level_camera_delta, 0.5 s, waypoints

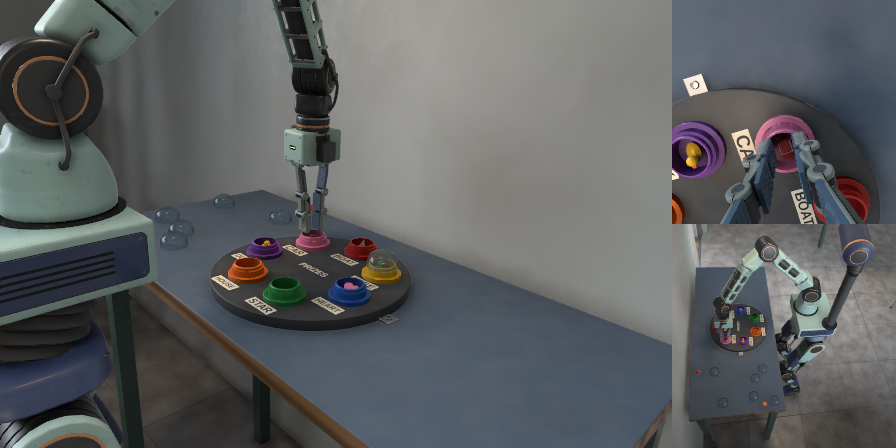R -37 343 1002, 0 100 0, 75 0 66, 20. Base. Camera 412, 1 33 94, 100 -4 0

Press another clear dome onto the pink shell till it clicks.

R442489572501534500540 B500500500
